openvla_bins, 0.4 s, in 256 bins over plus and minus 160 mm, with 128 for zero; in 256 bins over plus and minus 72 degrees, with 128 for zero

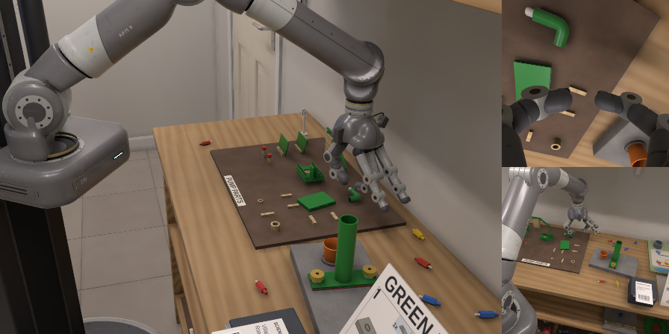R 231 44 1205, -1 92 40, 60 32 -73, 23, tips 0 -26 158, 30 124 158, 0 20 159, -30 120 161. Camera 675, 0 -89 -46

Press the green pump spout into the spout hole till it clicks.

141 130 170 133 155 140 38 128 129 128 128 128 128 128 129 128 128 129 128
